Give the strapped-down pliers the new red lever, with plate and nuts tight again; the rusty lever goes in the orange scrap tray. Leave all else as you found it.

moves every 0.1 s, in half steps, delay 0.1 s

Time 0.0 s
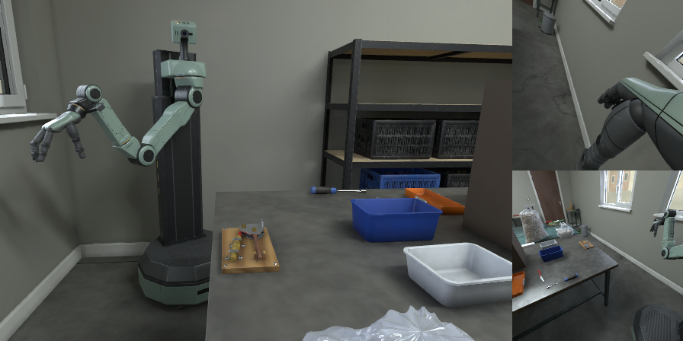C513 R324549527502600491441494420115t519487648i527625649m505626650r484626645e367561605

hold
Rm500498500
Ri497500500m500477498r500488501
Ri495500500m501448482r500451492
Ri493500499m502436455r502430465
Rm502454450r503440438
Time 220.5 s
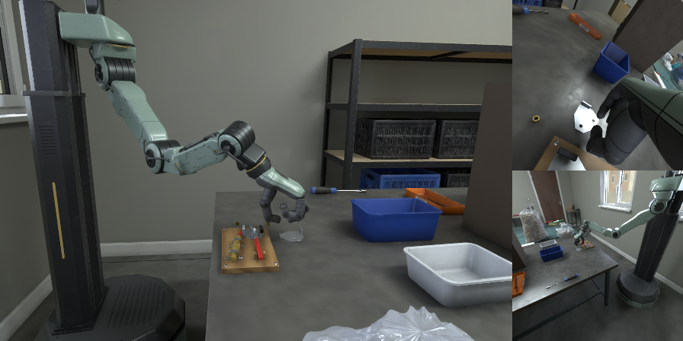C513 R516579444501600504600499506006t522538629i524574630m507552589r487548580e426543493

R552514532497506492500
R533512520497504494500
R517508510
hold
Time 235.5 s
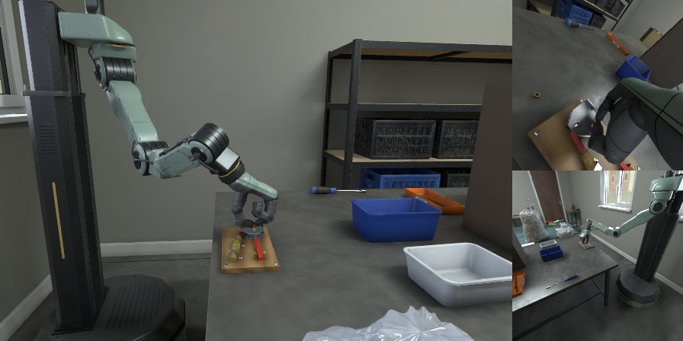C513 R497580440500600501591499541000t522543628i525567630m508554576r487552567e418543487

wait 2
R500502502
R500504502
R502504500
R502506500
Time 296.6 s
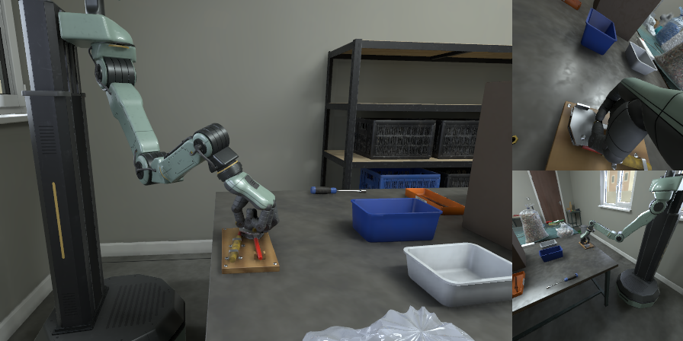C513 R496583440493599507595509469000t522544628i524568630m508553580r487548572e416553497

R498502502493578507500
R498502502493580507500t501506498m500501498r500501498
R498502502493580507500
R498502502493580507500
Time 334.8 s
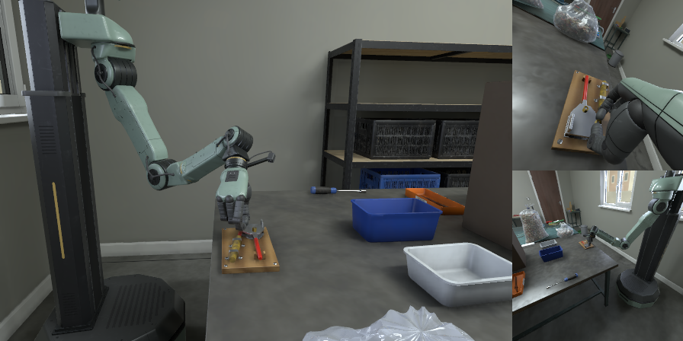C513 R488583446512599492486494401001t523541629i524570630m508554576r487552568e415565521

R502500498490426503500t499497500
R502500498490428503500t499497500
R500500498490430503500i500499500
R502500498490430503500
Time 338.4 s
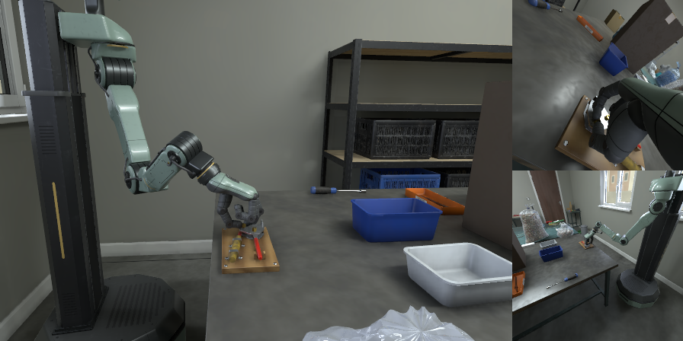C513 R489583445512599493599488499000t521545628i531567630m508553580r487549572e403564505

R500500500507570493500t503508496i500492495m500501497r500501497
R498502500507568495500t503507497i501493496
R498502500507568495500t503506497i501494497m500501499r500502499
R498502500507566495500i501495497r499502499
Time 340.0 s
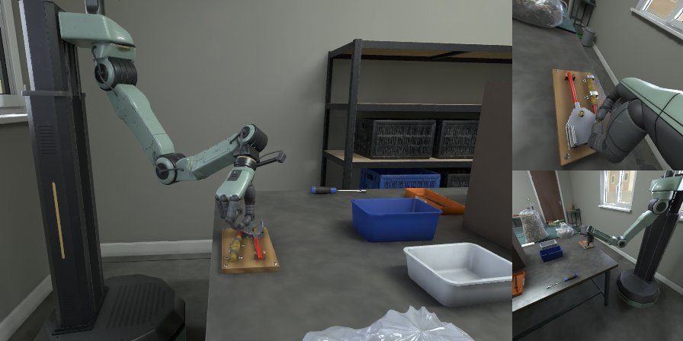C513 R488583446512599491442500419000t523544628i525568630m508554576r486552567e425558517

hold
Rt501504498i501496498
R500500498500492500500t500499500i500499500
R500500498498474502500i500501500
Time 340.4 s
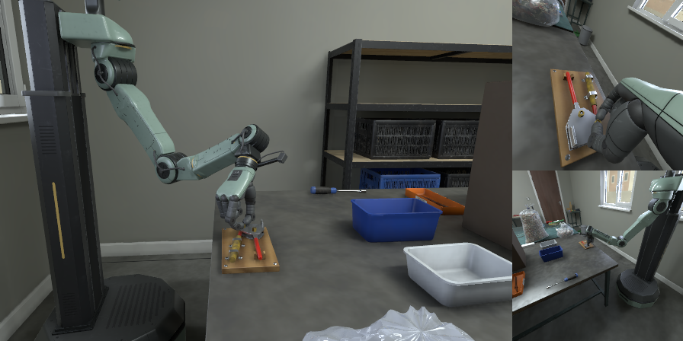C513 R488583446512599491442500419000t523543628i525568630m508554576r486552567e425557517

R498500498494454503500
R498502498492436503500t500499500i500502500
R500500498491424505500
R500500498491422505500t500497500i500503500
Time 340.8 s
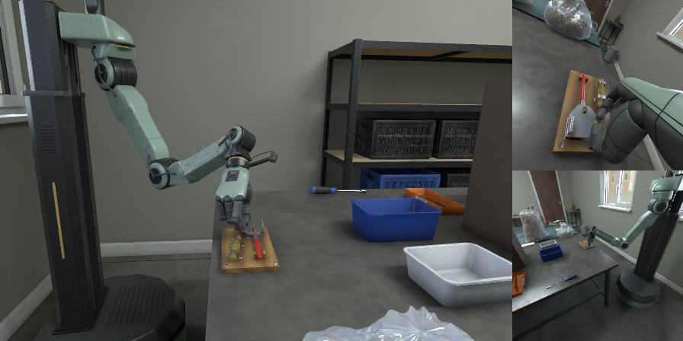C513 R488583446512599492478495403002t523541629i525570630m508554576r486552567e418563520

R500500498491424505500
R500500498491426505500
R502500498490428503500t499498500
R502500498490430503500
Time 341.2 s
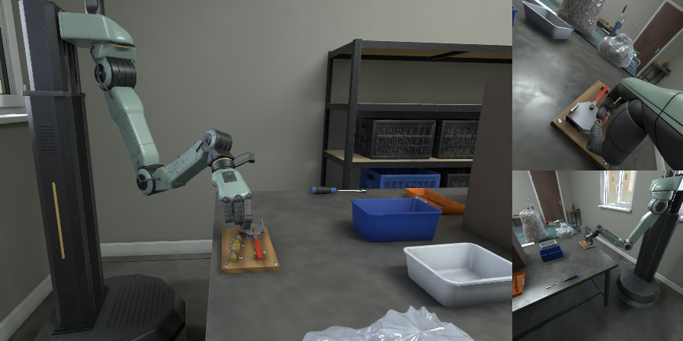C513 R488583445511599492535489407005t523539628i525572630m508554576r486552567e407569521

R502500498492432503500
R502500500493434505500
R502500500493432505500
R502500500492432503500
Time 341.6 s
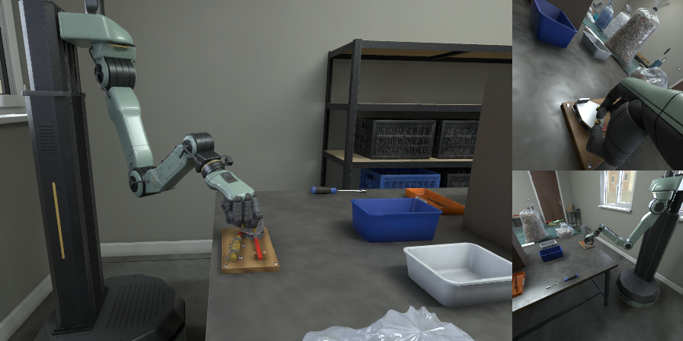C513 R489583445511599491572486432006t523538628i525572630m508554576r486552567e401570518

R502500498492430503500t500501500
R504500498493428505500
R504500500493428505500
R502500502493424507500
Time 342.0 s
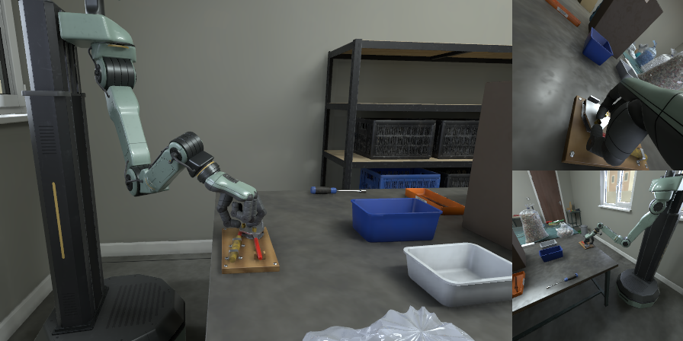C513 R489583445512599491597486479005t523539628i525572630m508554576r486552567e402567510

R502500502493420507500t500500501
R502500502493418507500m500500501r500500501
R502498500491418507500r500499501
R502498502491418507500
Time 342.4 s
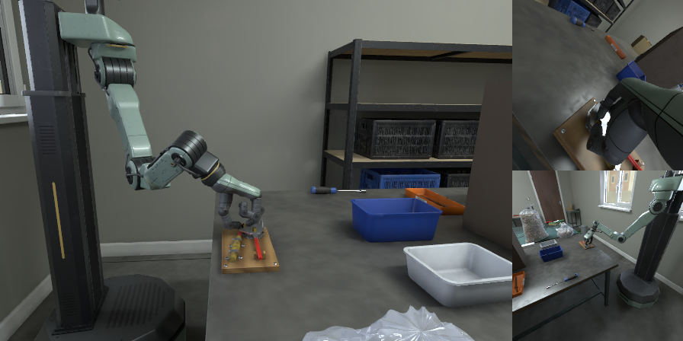C513 R490583445512599491589493546004t523540628i525572630m508554576r486552568e408558498

R502498504493430507500
R502498502497446504500
R500498502498470502500m500499502r500500502
Ri499501500m500499504r500499503
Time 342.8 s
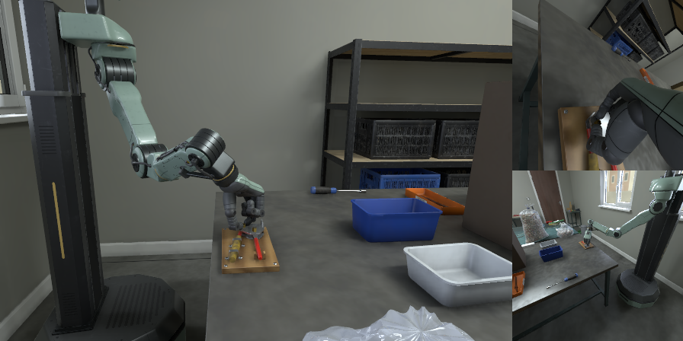C513 R490583445513599492560499580004t523540629i525572630m508554577r486551568e417545488

Rm500499507r501499506
R500500500i499501501m500500507r501498507
Rt499502500i500499501m499500509r501498508
R500500500500502500500t499505500i500496501
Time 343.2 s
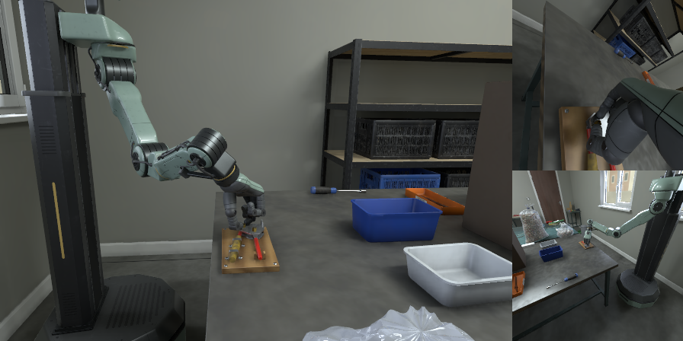C513 R490583446513599492557500582004t523540629i524573630m508552583r487550574e417545487

R500500500500504500500r500500503
R500502500500504500500t500500499i500500499m500500501
R500502500500508500500t501504497i501497497m500500499r500500499
R500502500504526498500t501510494i502491495m500500496r500500496
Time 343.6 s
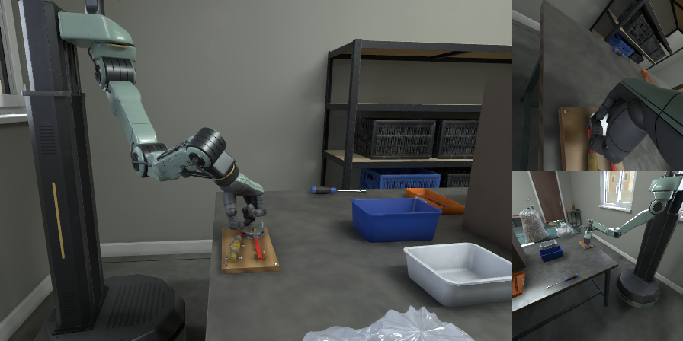C513 R490582445512599492559499581001t522542629i524571630m508552589r487549580e417545488

R500500498505546495500t502516492i503486493
R498500500507566495500t503517490i503486492m500500496r500500496
R498500500509580493500t502517492i502485492m500500496r500500497
R498500500511582493500t502516492r500500497
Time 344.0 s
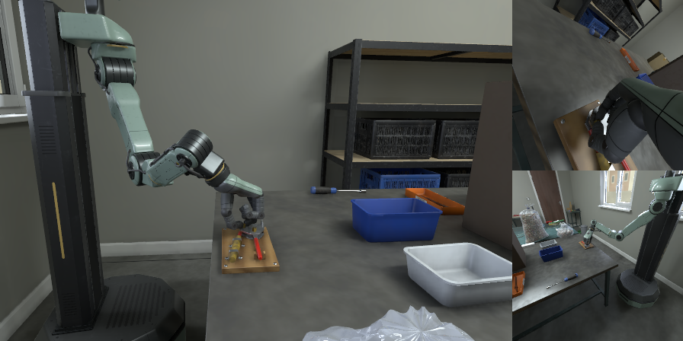C513 R490583445512599492586494551000t522544627i525569629m508552585r487549575e411553493

R498500502509580493500t502515493i502486492m501500496r500500497
R498502502509578493500t502513494i498488493m501500496r500501497
R500502502507574493500t502511495i496490494r500501497
R500502502507572493500t503509496i498491495m500500497r500501497
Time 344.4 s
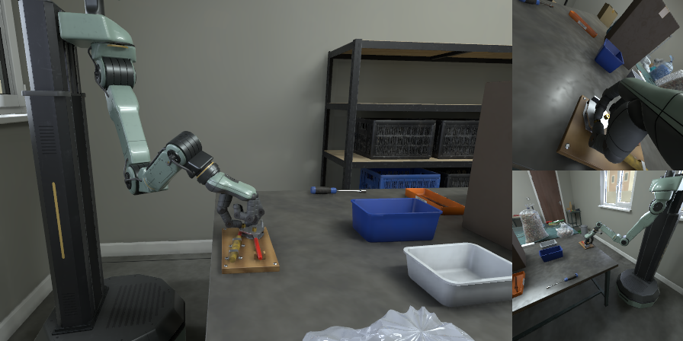C513 R489583445512599493599487492000t522545628i527568630m509553580r487549571e403564505

R500502500507570493500t503508496i501492495m500501497
R500502500507568495500t502507496i501493496r499501498
R500502502507568495500t502507497i501494497m500501498
R500502502507568495500r499502499
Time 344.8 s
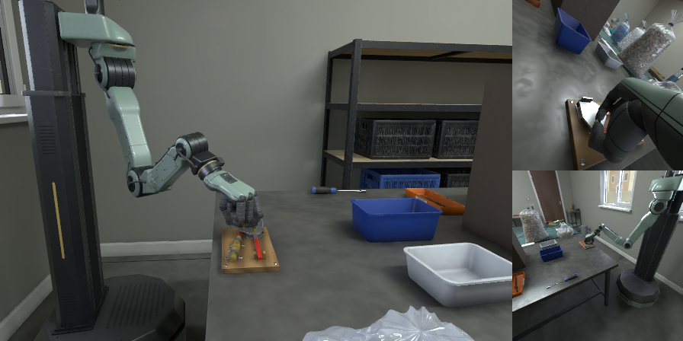C513 R489583445512599492580486442000t522544628i525568630m509553576r486550568e401569516

R498502502507568495500
R500502500507570495500
R500502502507570495500
R500502502507570495500
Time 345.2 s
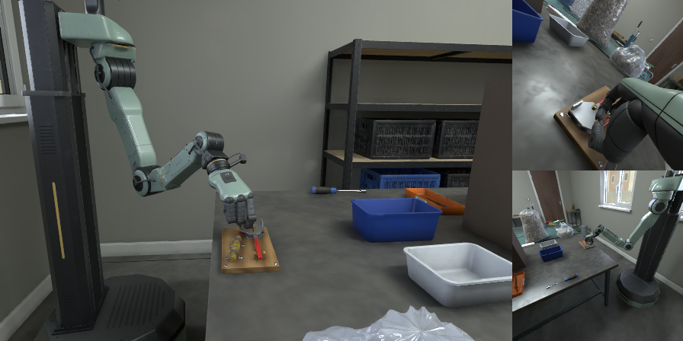C513 R488583445513599492540488409000t522544628i525568630m509554576r486552568e404570521

R500502502507574495500
R500500502509576495500
R500500502509578495500
R500502502511582495500
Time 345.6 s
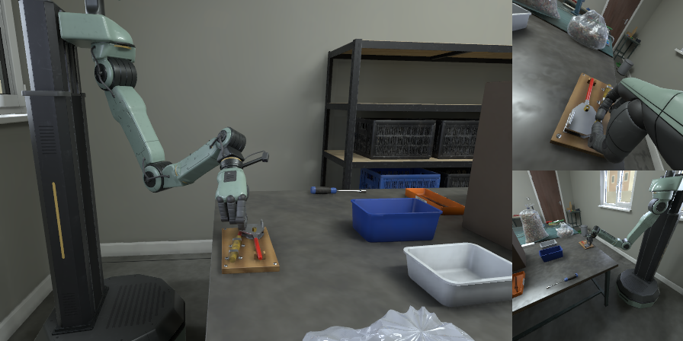C513 R488583446513599492484494402000t523544628i525568630m509554576r486552568e413566521

R500500502512580497500t501507497
R500500502508550499500
hold
hold
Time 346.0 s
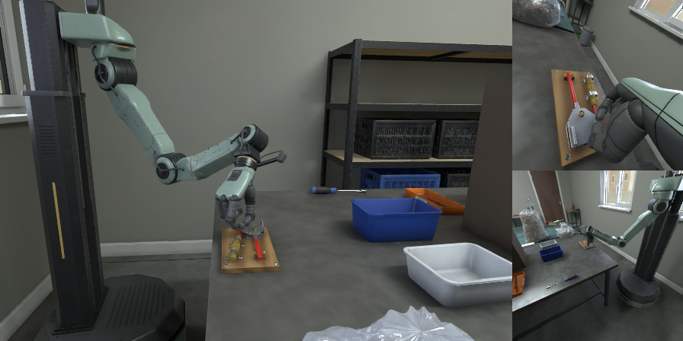C513 R488583446513599491442500418000t523544628i525568630m509554575r486552568e425558517

R498500500500500500500t501505498i500495497
Rt501506497
Rt501507497i501494497
Rt500505498i501496498
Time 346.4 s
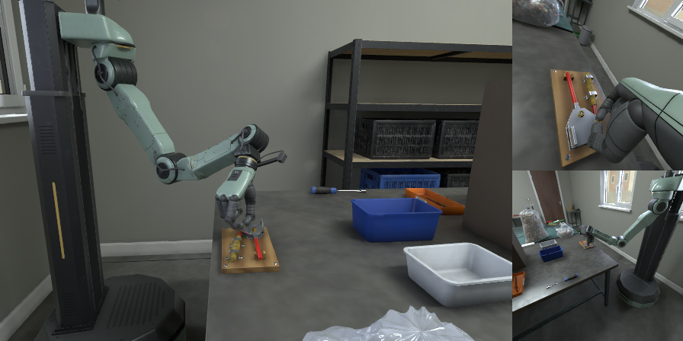C513 R488583446512599491441500419000t523544628i525568630m509554575r486552568e425557517

R500500500500498500500t500502499i500498499
R500502498500492502500t500499500i499500500
R500500498498474502500i500501500
R498500498494454503500t500499500
R498502498493436505500t500499500i500502500
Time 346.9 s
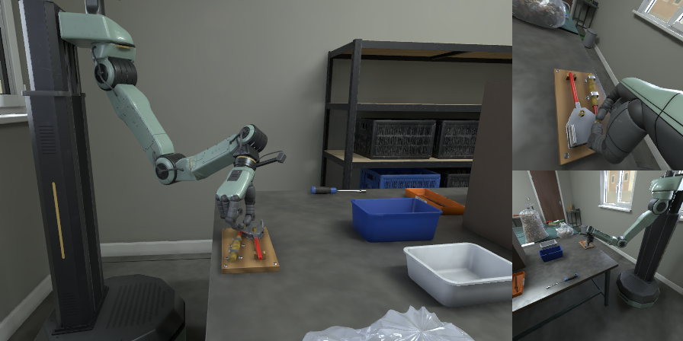C513 R488583446512599492446499416000t523542629i525568630m509554575r486552568e423559518

R500500498491424505500t500497500i500503500
R500500498491422505500i500503500
R500500498491424505500
R502500498491426505500
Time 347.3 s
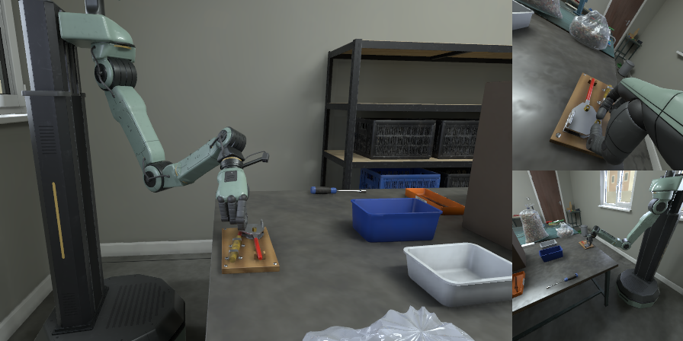C513 R488583445512599492500492400004t524540629i525572630m509554575r486552568e412567521

R502500498491430505500t499499500
R502502498490432503500
R502502498492432503500t499499500
R500500500493432505500
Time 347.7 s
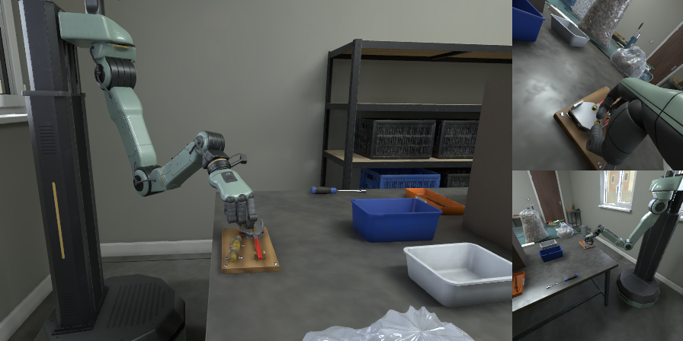C513 R489583445511599491552486416005t523539628i525573630m509554575r486552568e403570521

R502500500493432505500
R504500500492432503500
R502500498493430505500
R502500498493428505500
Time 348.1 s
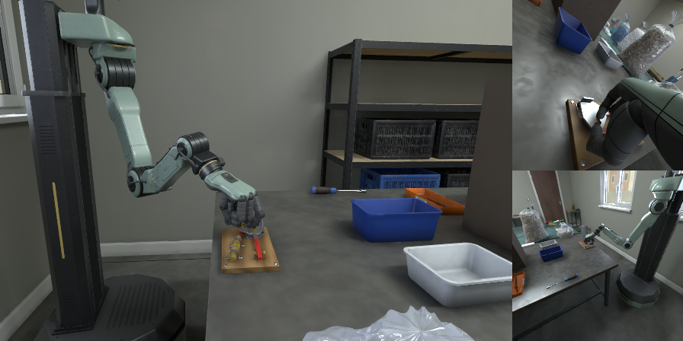C513 R489583445511599491584486448006t523539628i525573630m509554575r486552568e401569515

R504500500495428505500t500501500m500499503r500499502
R504500502493424507500t500501501r500499503
R502500502493420507500m500499503r500499503
R502500502493418507500m500500502
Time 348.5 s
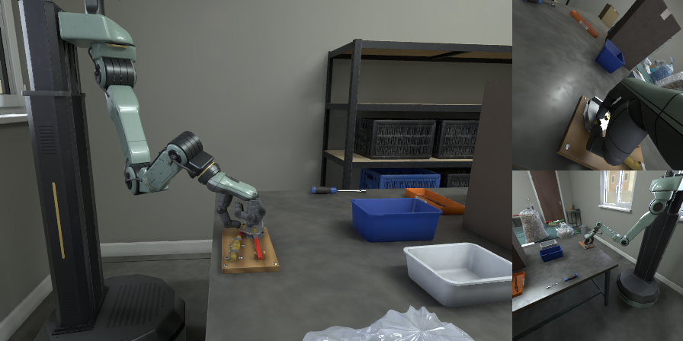C513 R490583445512599491599489508004t523539628i525573630m509553578r486551569e404563504

R502500500491416507500
R502500502491418507500i499500500m500500501
R502500502493430507500t499498501
R500500502497446504500
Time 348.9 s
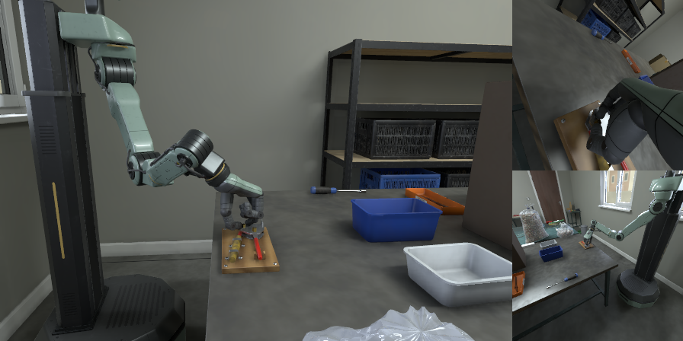C513 R490583445512599491576497565003t523540628i524572630m508553580r486551571e413551492

R500498502498472502500
R500500500500492502500
R500500500m500500503r501499503
Ri500501501
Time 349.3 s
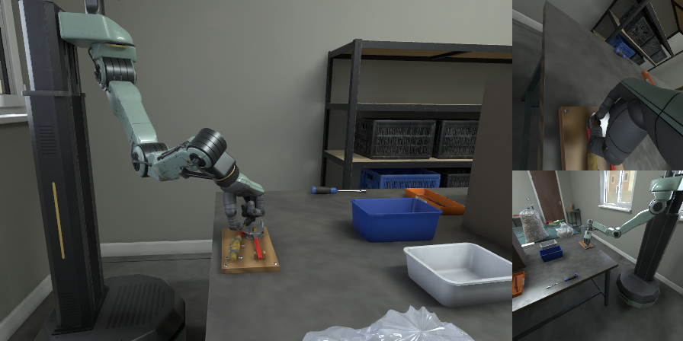C513 R490583445513599492557499582005t523539629i524572630m508553580r486551571e417544487

Rt500502500i500499501m499500509r501498508
Rt500505500i501496501
R500500500500502500500
R500502500500504500500t500501500i500499500
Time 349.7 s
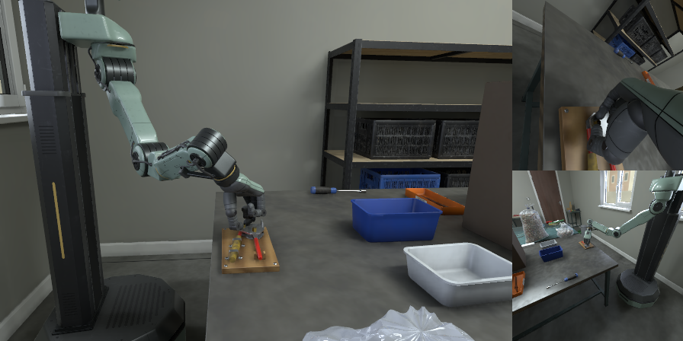C513 R490582445512599492557499582002t522541629i524572631m508552588r487548578e418544487

R500502500500508500500t501506496i501495496m500500499r500500499
R500502500502526498500t502512493i502490494m500500496r500500496
R500500500505548495500t502513493i502489494
R498500500507566493500t501512494m500500496r500500496
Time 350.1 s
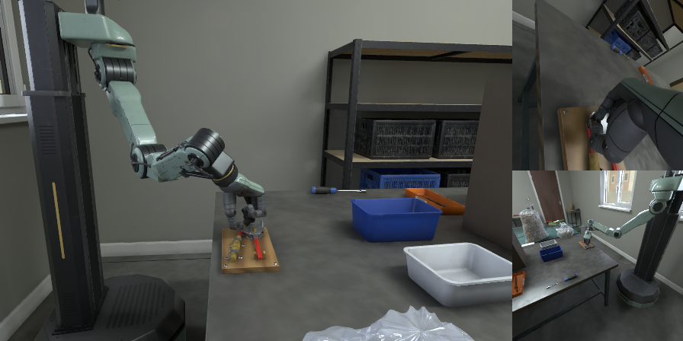C513 R490583445512599492562499578000t523543628i525568629m508552589r487548579e416547489

R498500500509580493500t501513494i501488494m500500496r500500497
R498500500511584493500r500500497
R498500500509580493500t502512494i502489494m501500496r500500497
R500500500507576493500t502510495i502490495m501500496r500501497
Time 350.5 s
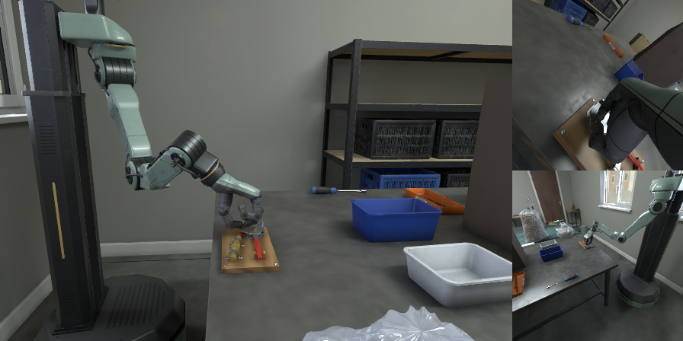C513 R490583445512599492595491528000t522544628i525568630m508553583r487548573e406559499

R500500500507574493500t502509496i502491495r500501497
R498500500509572493500t502508497i502492496m500500497r500501497
R498500500507570493500i501493496m500501497r499501498
R500500500507570493500t502507497r499501498
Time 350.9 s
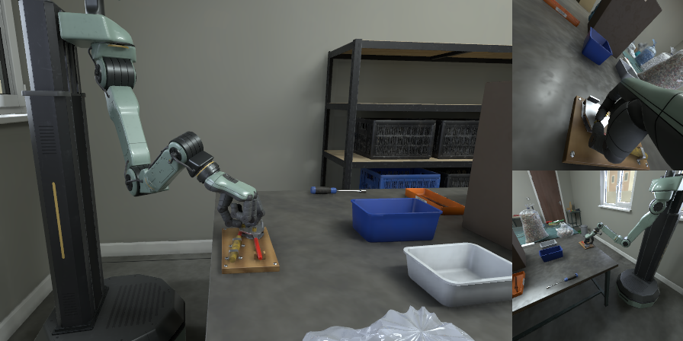C513 R489583445512599492595486472000t522544628i525568630m509553578r487550569e401567511

R500502500507568495500t502506497r499502499
R500502500507566495500i501494497
R498502502507568495500
R498502502507568495500
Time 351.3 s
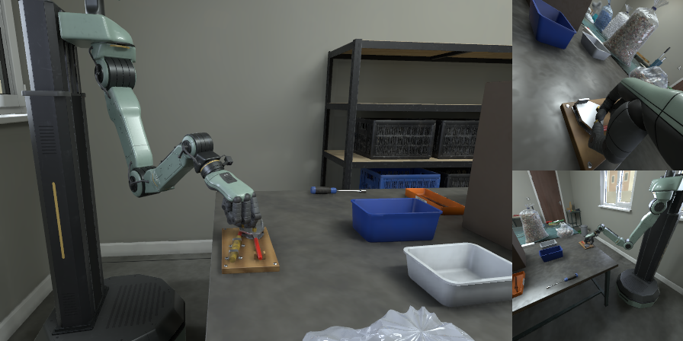C513 R489583445513599492567486427000t522543628i525568630m509554576r486552568e401570519

R498502502507570495500
R500500502507570495500
R500502502509574495500
R500500502509576495500
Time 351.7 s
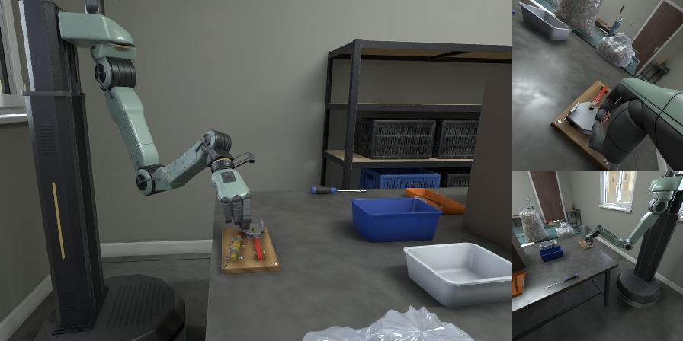C513 R488583445513599492520489403000t523543628i525568630m509554576r486552568e407569522

R500500502509578495500
R500500502511582495500
R500500502511578495500
R500500502506550497500
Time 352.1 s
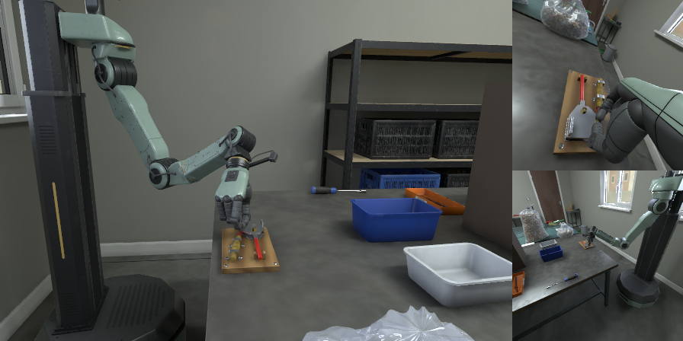C513 R488583446513599491461497408000t523543628i525568630m509554576r486552568e420562519

hold
hold
hold
R500500500502498500500t500504498i501497498
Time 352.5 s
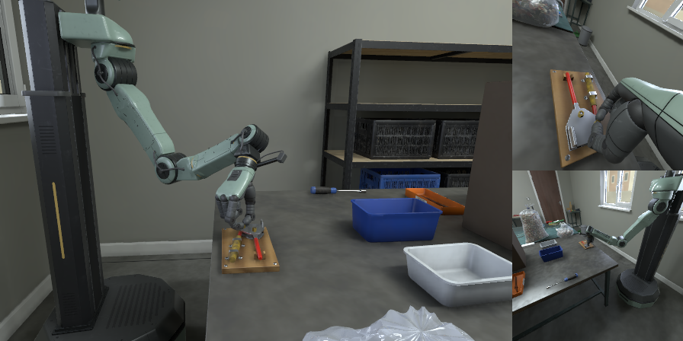C513 R488583446512599491441500419000t523543628i525568630m509554576r486552568e425558517

R500500500500492500500t499500500i500499500
R500500498498474502500t500499500i500501500
R500500498495454505500t500499500
R498502498493436505500i500501500
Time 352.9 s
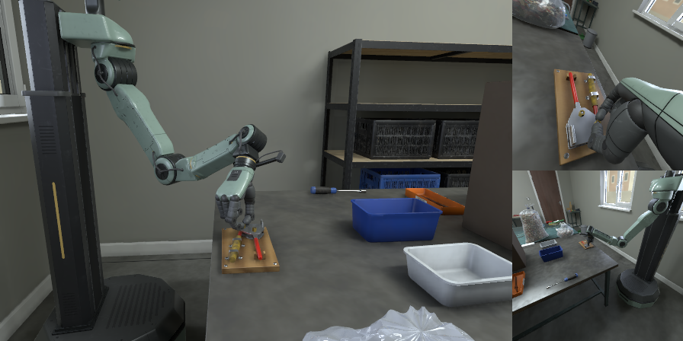C513 R488583446512599491446500416000t523543628i525568630m509554576r486552568e423559518

R500502498491424505500t500499500i500502500
R500500498491422505500t500497500i499503500
R500500498491426505500i500503500
R500500498491426505500t500497500
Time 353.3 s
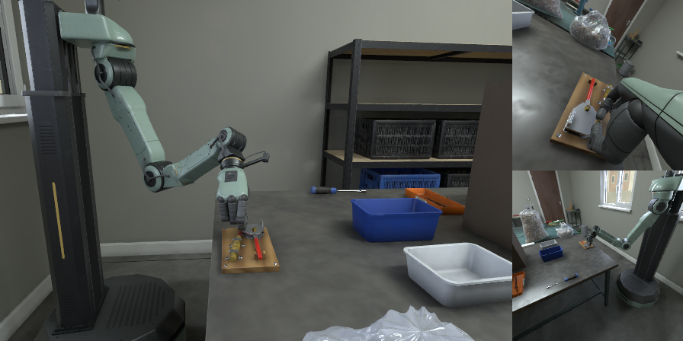C513 R488583445512599492501492400003t523541628i524571630m509554576r486552568e412567521

R502500498491428505500
R502500498490432503500t500499500
R502500500492432503500i500499500
R502500500492432503500
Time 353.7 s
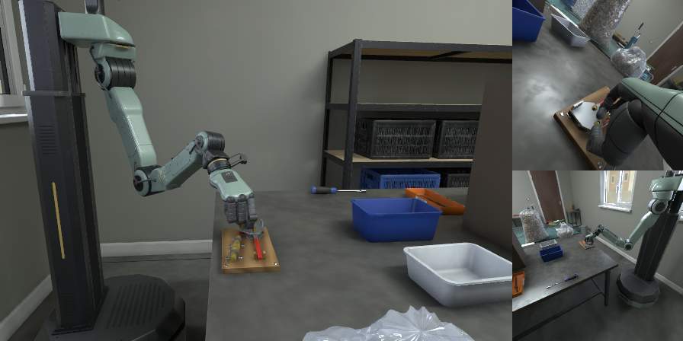C513 R489583445511599491552487416006t523538628i524573630m509554576r486552568e403570521

R502500498492432503500
R502500498493432505500t500501500
R502502500493432505500
R502500500493430505500
